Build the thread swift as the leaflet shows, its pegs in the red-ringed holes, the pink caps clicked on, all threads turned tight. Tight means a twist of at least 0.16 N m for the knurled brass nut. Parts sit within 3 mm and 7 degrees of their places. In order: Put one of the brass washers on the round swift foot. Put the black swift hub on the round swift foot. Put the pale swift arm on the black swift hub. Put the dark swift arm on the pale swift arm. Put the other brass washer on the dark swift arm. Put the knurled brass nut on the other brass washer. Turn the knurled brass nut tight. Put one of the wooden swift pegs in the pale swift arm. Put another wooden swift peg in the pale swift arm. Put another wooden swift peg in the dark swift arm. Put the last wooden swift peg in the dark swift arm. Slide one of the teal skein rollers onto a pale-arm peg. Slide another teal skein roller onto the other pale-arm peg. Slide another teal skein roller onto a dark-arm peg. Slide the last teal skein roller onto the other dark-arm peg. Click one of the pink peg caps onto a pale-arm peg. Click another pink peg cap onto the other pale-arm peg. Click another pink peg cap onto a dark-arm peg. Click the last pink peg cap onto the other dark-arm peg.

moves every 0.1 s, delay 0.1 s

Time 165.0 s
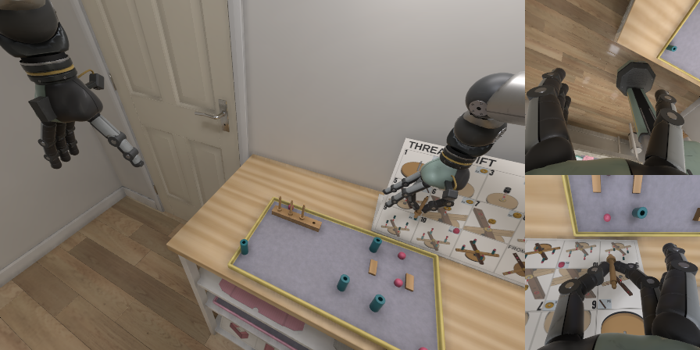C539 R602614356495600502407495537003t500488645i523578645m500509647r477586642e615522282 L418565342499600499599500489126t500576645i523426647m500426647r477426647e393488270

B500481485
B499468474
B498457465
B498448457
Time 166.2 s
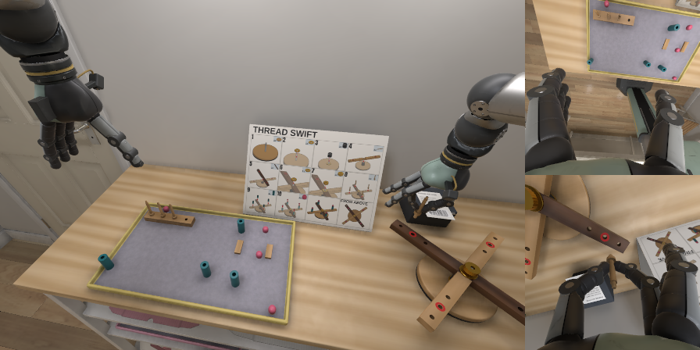C539 R601614356495600503407494537003t500488645i523578645m500509647r477586642e614522281 L417565342499600499599501489126t500576645i523426647m500426647r477426647e392488270

hold
hold
hold
hold
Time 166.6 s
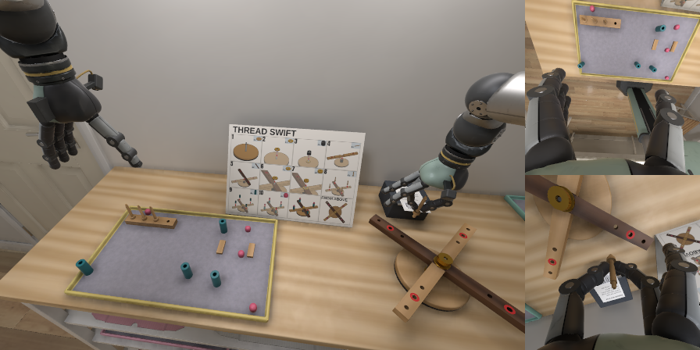C539 R601614356495600502407494537003t500488645i523578645m500509647r477586642e614522282 L417566342499600499599501489126t500576645i523426647m500426647r477426647e392488270

hold
hold
hold
hold
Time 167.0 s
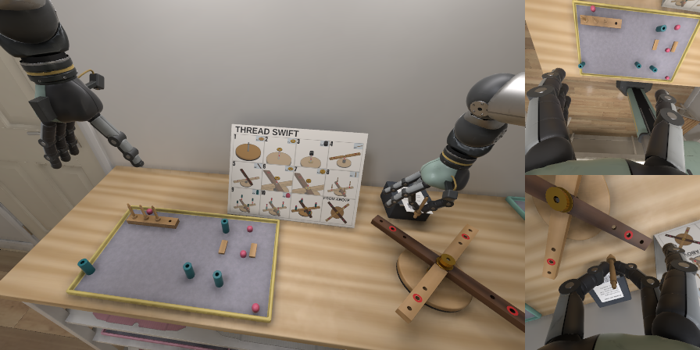C539 R602614356495600502407495537003t500488645i523578645m500509647r477586642e615522281 L418565342499600499599501489126t500576645i523426647m500426647r477426647e393488270

hold
hold
R512502496
R527505493
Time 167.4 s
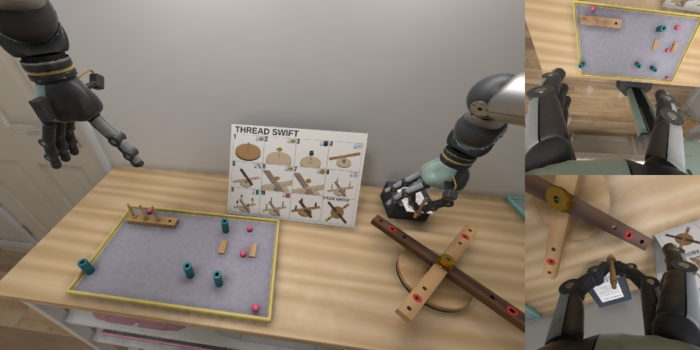C539 R602614356495600502407495537003t500488645i523578645m500509647r477586642e615522281 L418566342499600499599500489126t500576645i523426647m500426647r477426647e394488270

R541508490500500501500e514514492
R550510488
R552511487500500501500
R547509488501500501500
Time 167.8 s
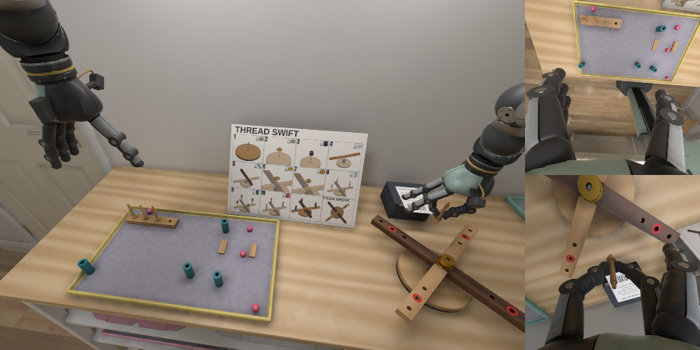C539 R618617352494600502407494537003t500488645i523578645m500509647r477586642e621527277 L418566342499600499599500489126t500576645i523426647m500426647r477426647e393488270

R537507490e507513498
R527506492500501500500e504512500
R515507495
R505507498
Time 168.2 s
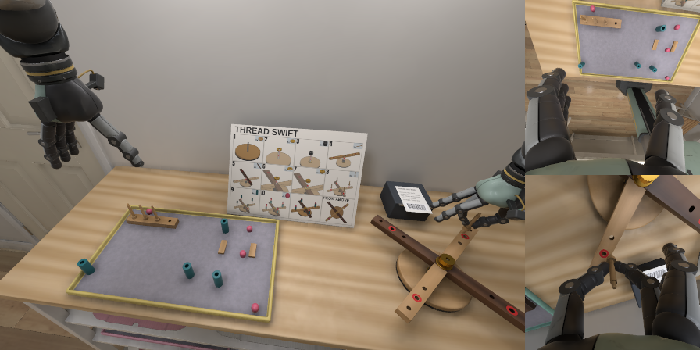C539 R635621348493600503407492537003t500488645i523578645m500509647r477586642e625532275 L418565342499600499599501489126t500576645i523426647m500426647r477426647e393488270

hold
hold
hold
R499499499
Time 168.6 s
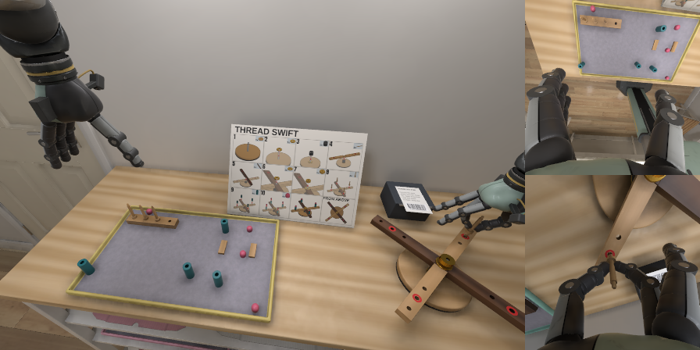C539 R637623348493600503408492537003t500488645i523578645m500509647r477586642e625533275 L418566342499600499599501489126t500576645i523426647m500426647r477426647e393488270

hold
R500501498
R500502498
R499504498
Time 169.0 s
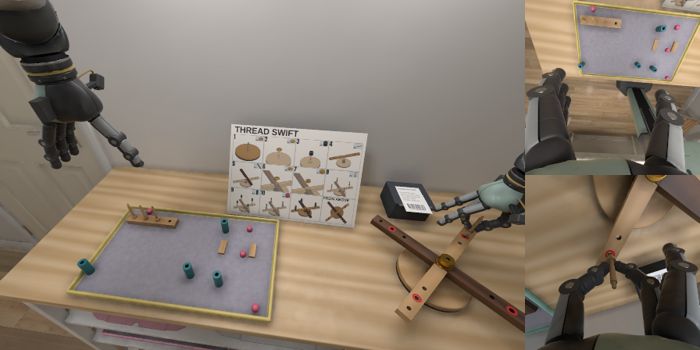C539 R637624348493600503408493537003t500488645i523578645m500509647r477586642e625533275 L418565342499600499599501489126t500576645i523426647m500426647r477426647e393488270

R499505499
R500503499
hold
R499500498
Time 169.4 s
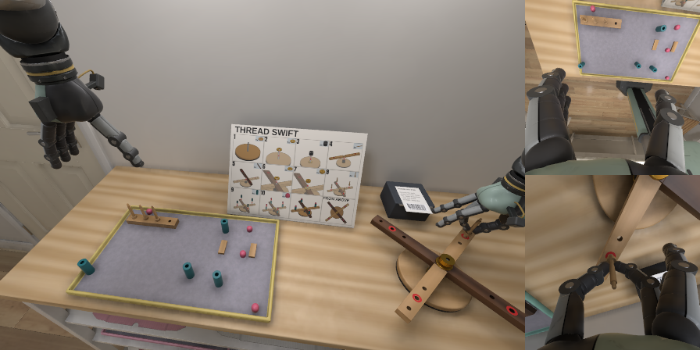C539 R637626348493600503408492537003t500488645i523578645m500509647r477586642e625534275 L418565342499600499599501489126t500576645i523426647m500426647r477426647e393488270

hold
hold
R499502499
R499506499
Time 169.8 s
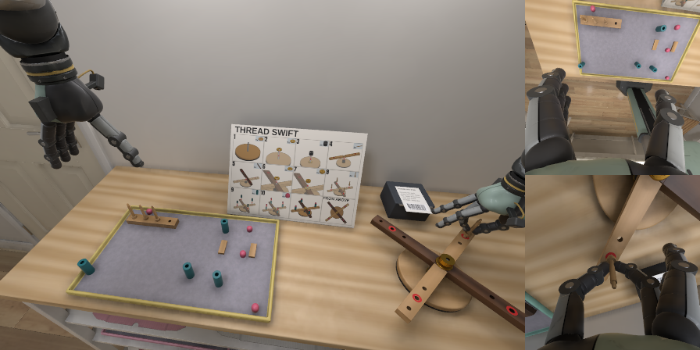C539 R637626348493600503408492537003t500488645i523578645m500509647r477586642e625535275 L418565342499600499599501489126t500576645i523426647m500426647r477426647e393488270

hold
hold
R499499499
R499499499
Rt500505498m500492497r500502499
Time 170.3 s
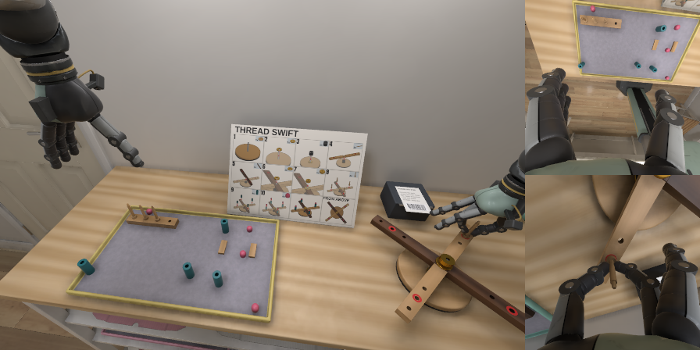C539 R637628348493600503408492537003t500488645i523578645m500509647r477586642e626535275 L418565342499600499599501489126t500576645i523426647m500426647r477426647e393488270

R499500499t500502499m500497499r500501500
R499501499500499500500t500499500m500501500
hold
Rt500499500m500501500
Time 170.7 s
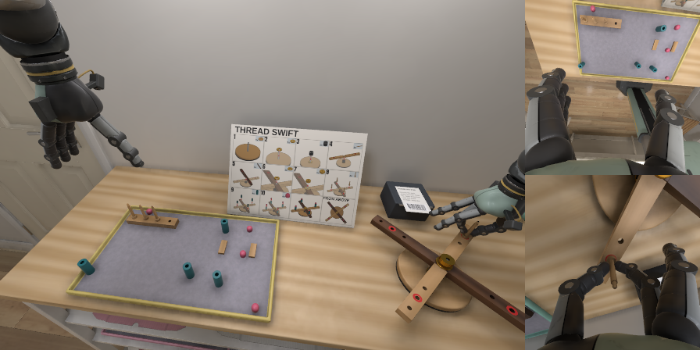C539 R637629348493600503407492537005t500487645i523578645m500510647r477586642e626536275 L418565342499600499599501489126t500576645i523426647m500426647r477426647e393488270

Rt500499500
R499497498t500496500i500502499m500503500r500502499
R500486498t500492500i500509495m500508499r500507495
R500474499i500514492r500506496
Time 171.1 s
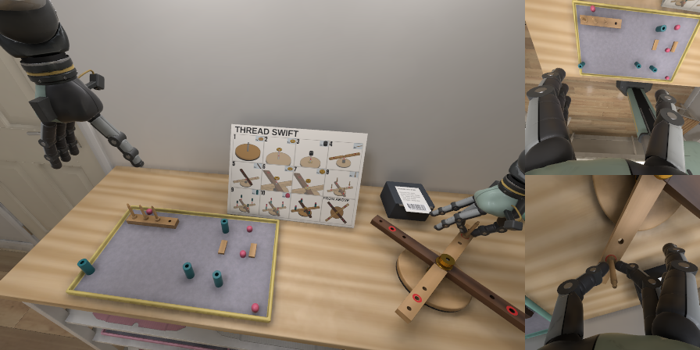C539 R637628348493600502407493537009t500485645i523579645m500512647r477586642e626536275 L418565342499600499599501489126t500576645i523426647m500426647r477426647e393488270

R499465499t500496500i500515491m500506500r500510492
R497462499i500513491r500508494
R491466500500499500500i500512491r500508494
R483473502500497500500i500509493r500508494
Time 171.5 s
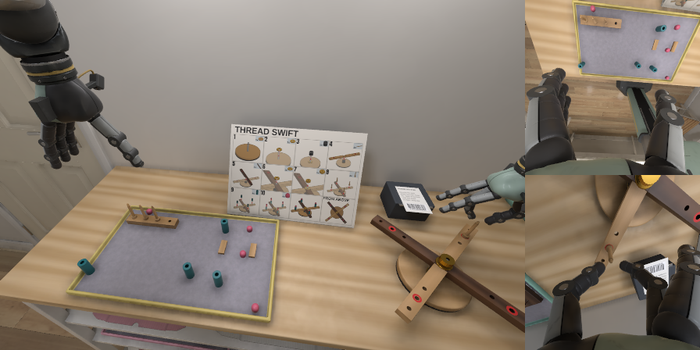C539 R637613348493600503407492536021t500480645i523595636m500518647r477596635e624530274 L418565342499600499599501489126t500576645i523426647m500426647r477426647e393488270

R473486505500495499500i500506495
R464497508500494499500
R454503510500492499500
R447505512500491499500i500501499r500501499
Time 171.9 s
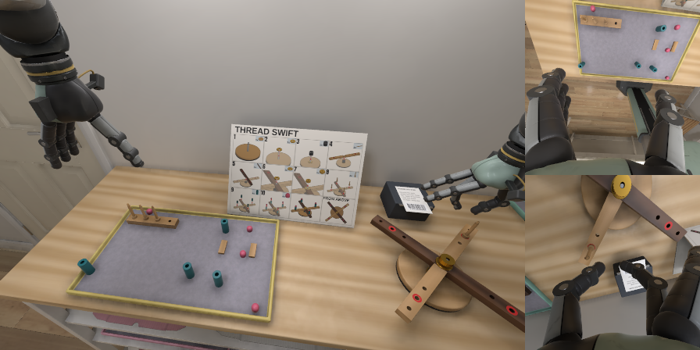C539 R624608351494600502405493529021t500480645i523602630m500518647r477602630e622526275 L418565342499600499599501489126t500576645i523426647m500426647r477426647e393488270

R442505513500490499500
R442506513500490498500e479497521
R442506513501490499500e476497523
R443506512500490499500
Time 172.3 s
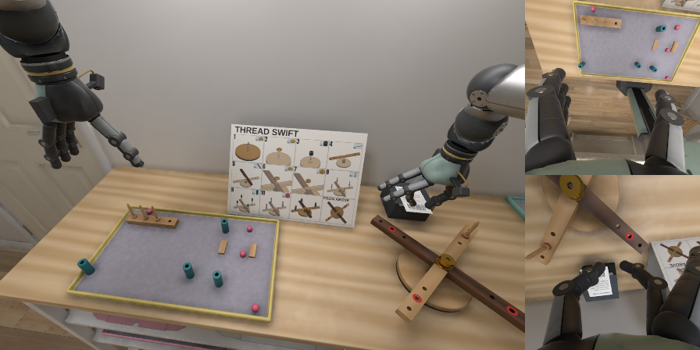C539 R598611357496600502401496514021t500480645i523602629m500518647r477602629e616525282 L418566342499600499599501489126t500576645i523426647m500426647r477426647e393488270

R442505512500489499500
R442505513500489499500
R442506513500490499500
R443506513501490499500e461502524
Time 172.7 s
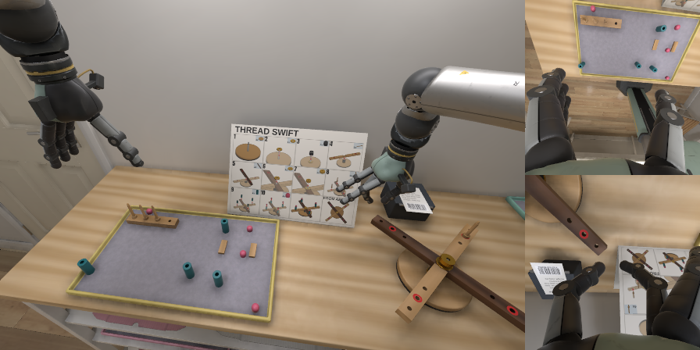C539 R573614363498600501400498498021t500480645i523602629m500518647r477603629e603525293 L418565342499600499599501489126t500576645i523426647m500426647r477426647e394488270

R444505512501490500500e458502523
R448505511500491500500e457504520
R455505509500492500500
R464503508500493499500
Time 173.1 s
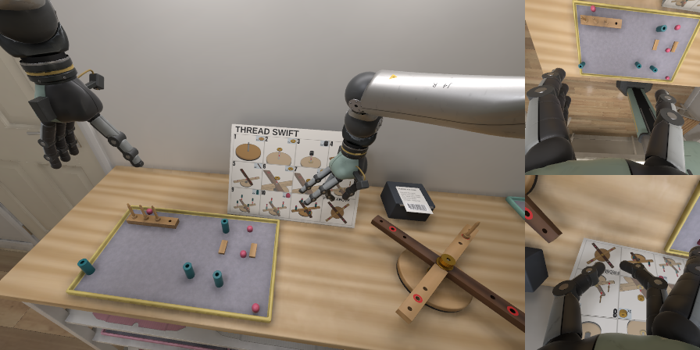C539 R549617369499600500401499483021t500480645i523602629m500518647r477603629e586526302 L418565342499600499599500489126t500576645i523426647m500426647r477426647e394488270

R476501505501495500500
R485501502501497500500
R494500500
hold
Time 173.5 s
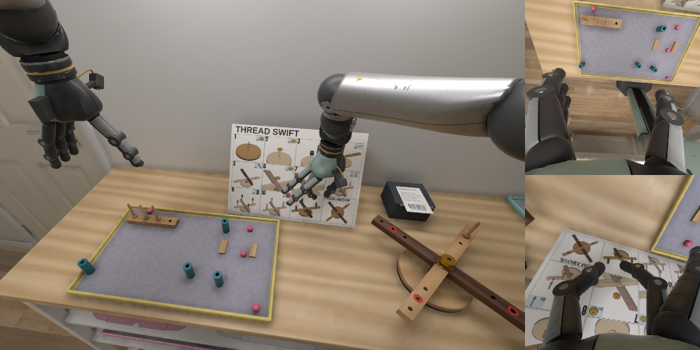C539 R539618371500600501403500477021t500480645i523602629m500518647r477603629e575527306 L418565342500600499599500489126t500576645i523426647m500426647r477426647e394488270

hold
hold
R502500499
R503500499
R503499498
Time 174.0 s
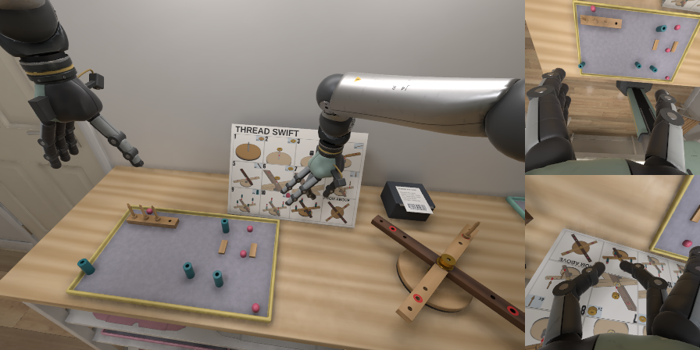C539 R539618371500600501403500477021t500480645i523602629m500518647r477603629e574527306 L418565342500600499599500489126t500576645i523426647m500426647r477426647e394488270

hold
hold
hold
B500502502
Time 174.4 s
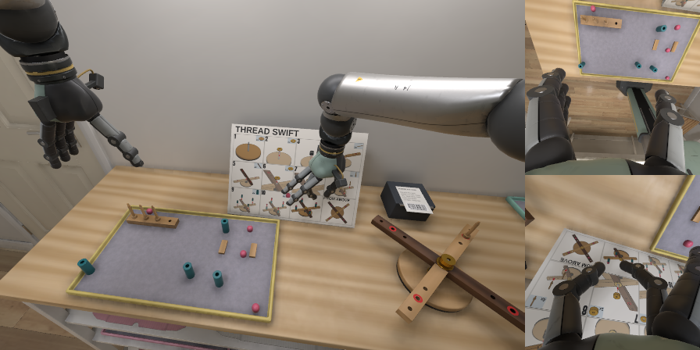C539 R539618371500600501403500477021t500480645i523602629m500518647r477603629e575527306 L418565342500600499599500489126t500576645i523426647m500426647r477426647e394488270

B500509511
B501522525
B501534539
B500544550
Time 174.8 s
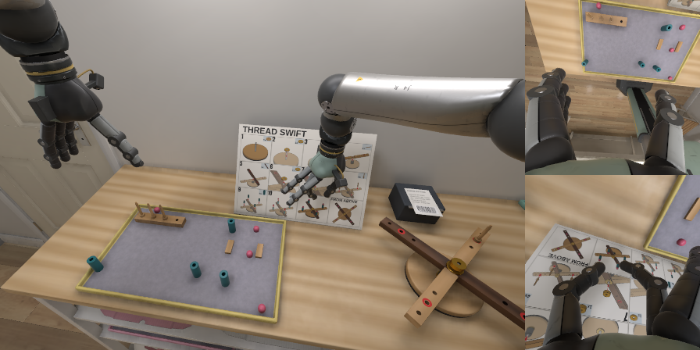C539 R538618371499600501403499477021t500480645i523602629m500518647r477603629e572527306 L417565342499600499599501489126t500576645i523426647m500426647r477426647e391488270

B499552559
B499557565
B499558567
B499557565
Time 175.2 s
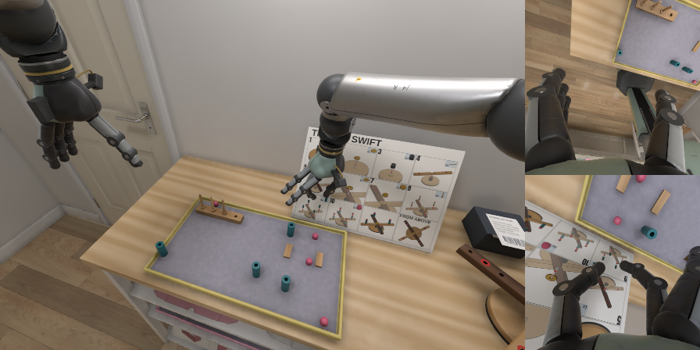C539 R539618371500600501403500477021t500480645i523602629m500518647r477603629e575527305 L418566342500600499599500489126t500576645i523426647m500426647r477426647e394488269

B499552560
B500545553
B500535541
B500523527
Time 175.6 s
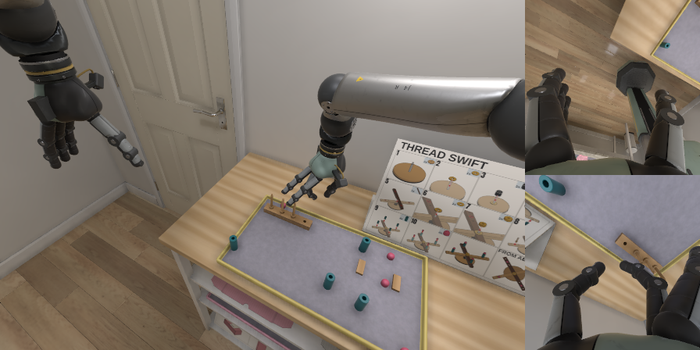C539 R540618371500600501403500477021t500480645i523602629m500518647r477603629e577527306 L419566342500600499599500489126t500576645i523426647m500426647r477426647e395488269

B500510512
R506500498
hold
hold
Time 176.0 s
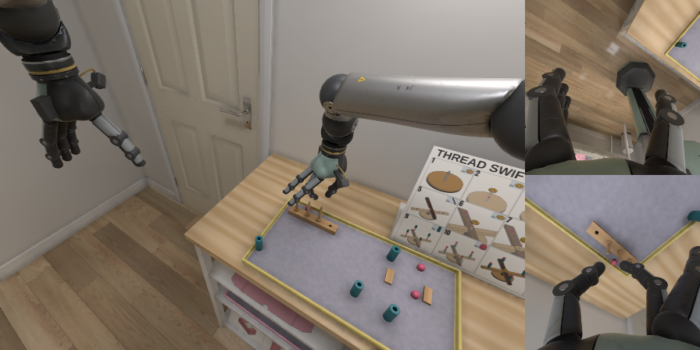C539 R541618371500600501403500477021t500480645i523602629m500518647r477603629e577527306 L419565342500600499599500489126t500576645i523426647m500426647r477426647e396488270

hold
hold
hold
hold
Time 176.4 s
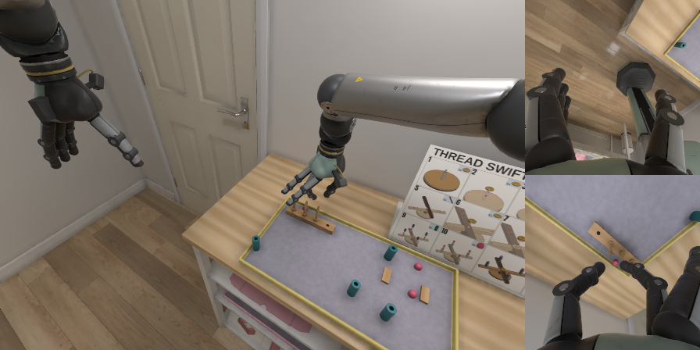C539 R539618371500600501403500477021t500480645i523602629m500518647r477603629e575527306 L418566342500600499599500489126t500576645i523426647m500426647r477426647e394488270

hold
hold
R503507499500501500500
R504514500
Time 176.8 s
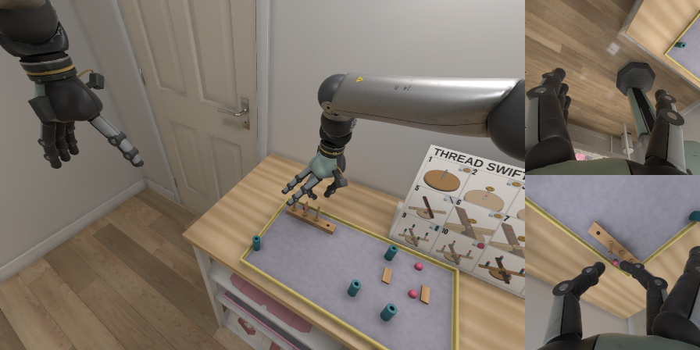C539 R539618371500600501403500477021t500480645i523602629m500518647r477603629e575527306 L418565342499600499599500489126t500576645i523426647m500426647r477426647e394488270

R504514500500501500500
R502510499
hold
R501500499
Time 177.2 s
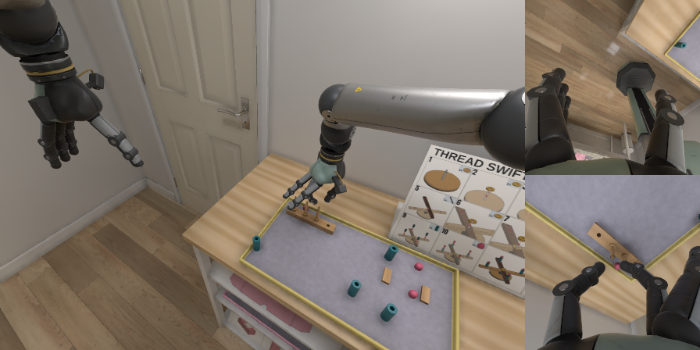C539 R541624371500600501402500479021t500480645i523602629m500518647r477603629e576531307 L418565342500600499599500489126t500576645i523426647m500426647r477426647e394488270

R501499499
hold
hold
hold
hold
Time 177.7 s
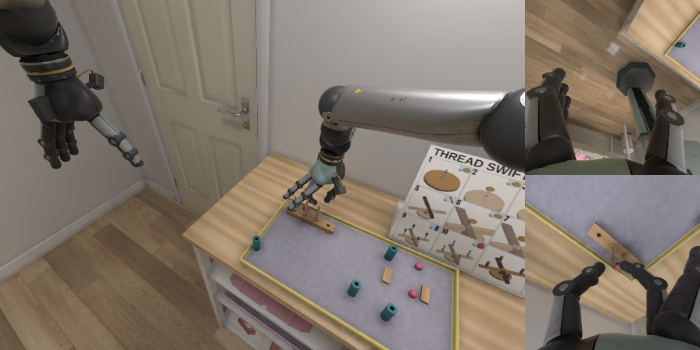C539 R541624372500600501402500478021t500480645i523602629m500518647r477603629e576531307 L418565342500600499599500489126t500576645i523426647m500426647r477426647e394488270

R500499498
hold
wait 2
R500508499
R500517500
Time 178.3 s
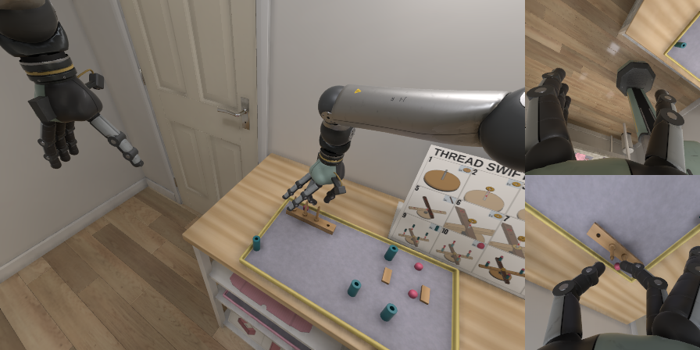C539 R540624371500600501402500478021t500480645i523602629m500518647r477603629e576531307 L418565342500600499599500489126t500576645i523426647m500426647r477426647e394488270

R501522499
R501523499
R501522498
R500518498
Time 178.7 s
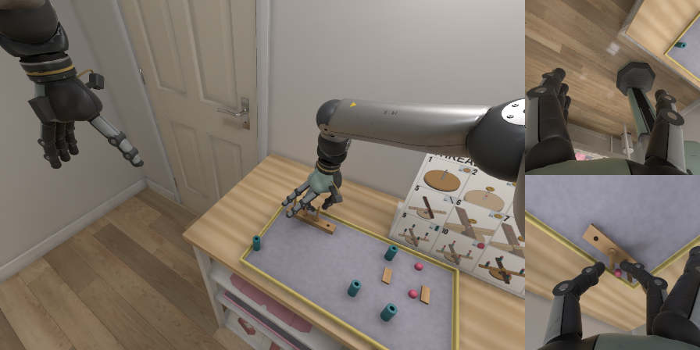C539 R540633372500600500402500479021t500480645i523602629m500518647r477603629e575536309 L418565342500600499599500489126t500576645i523426647m500426647r477426647e394488270

R501513499500500500500
R501508499
R501504498
R501501498
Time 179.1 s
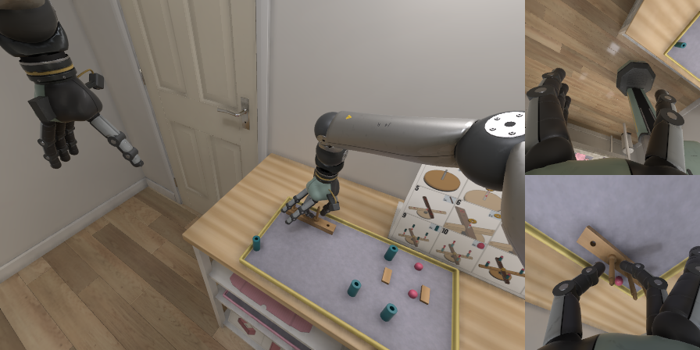C539 R540640372500600500402500478021t500480645i523602629m500518647r477603629e574540310 L418565342500600499599500489126t500576645i523426647m500426647r477426647e394488270

hold
hold
R501500499t500503500m500496500
R501501499t500505500m500495500
Rm500494500
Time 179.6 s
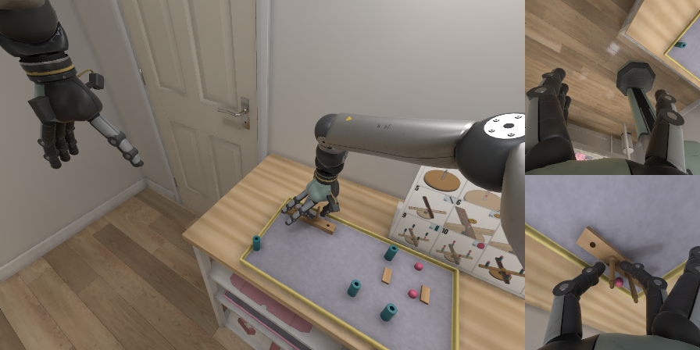C539 R540640372500600500402500478019t500481645i523602629m500517647r477603629e575541310 L418565342500600499599500489126t500576645i523426647m500426647r477426647e394488270

Rt500505500m500494500
Rt500505500m500494500
Rt500505500m500494500
Rt500505500m500494500
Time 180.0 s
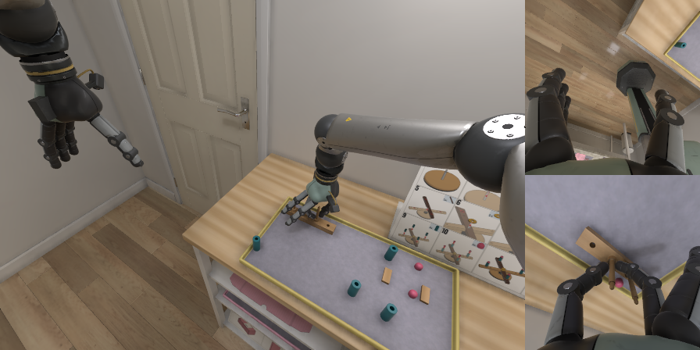C539 R540641372500600500402500478007t500486645i523602629m500511647r477603629e575541310 L418565342500600499599500489126t500576645i523426647m500426647r477426647e394488270

Rt500501500m500497499
Rt500506497i500498502m500489494r500497502
R501498499t500512494i500494505m500481489r500494505
R501491498t500516492m500476487r500494505
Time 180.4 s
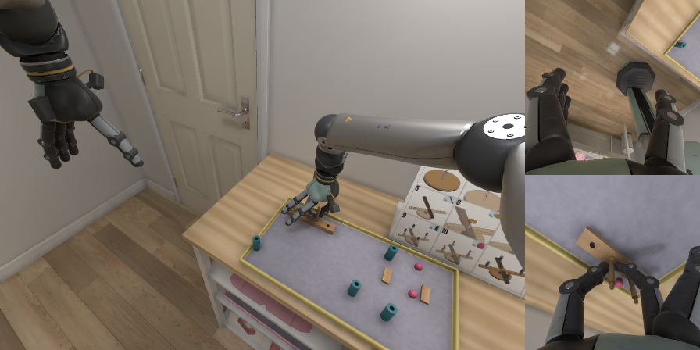C539 R540641372500600500402500478003t500487645i523602630m500508647r477601630e575541310 L418565342500600499599500489126t500576645i523426647m500426647r477426647e394488270

R501484498i500494505m500478488r500494505
R502480498i500494505m500477488r500494505
R505480496i500493505r500493505
R513485492i500493505r500493504
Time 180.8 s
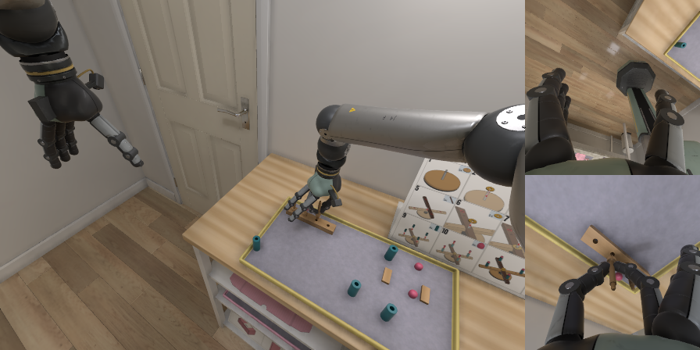C539 R541634371500600501402500478002t500488644i523595636m500508646r477594636e575538309 L418565342500600499599500489126t500576645i523426647m500426647r477426647e394488270

R523490486i500493504r500493504e522489491
R536490480500500501500i500493504r500493504e535486485
R546488474i500494504r500493504
R552487470499500502500i500493504r500493504
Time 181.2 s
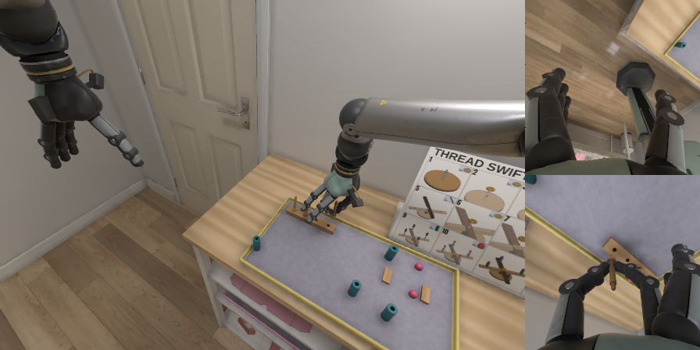C539 R553629365499600501402499478002t500489644i523586641m500508646r477586641e587532304 L418565342500600499599500489126t500576645i523426647m500426647r477426647e394488270

R553487470
R553486470499499501500i500498501r500495502
R553487470i500499500
R552487470499500501500e535494465
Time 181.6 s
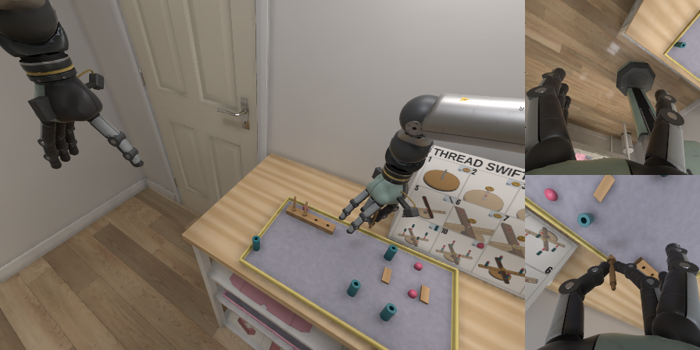C539 R576623352497600500403497477002t500489644i523581644m500508646r477579645e608528291 L418565342500600499599500489126t500576645i523426647m500426647r477426647e393488270

R553487470e532494463
R551487471500500501500i500498501
R549487471
R543489475499499500500
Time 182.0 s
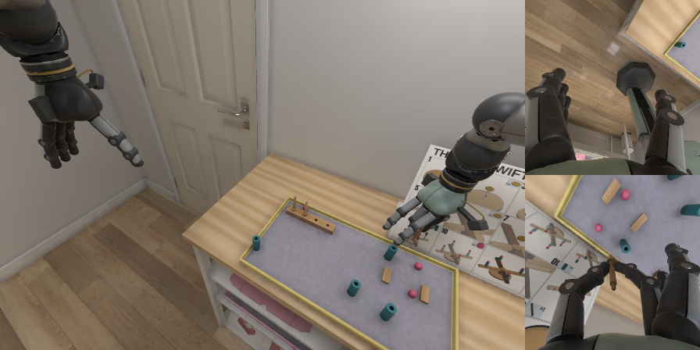C539 R599618340495600500403496478002t500489644i523580644m500508646r477578645e624526274 L418565342500600499599500489126t500576645i523426647m500426647r477426647e393488270

R534491480
R523494487499500500500
R513496492
R506497495
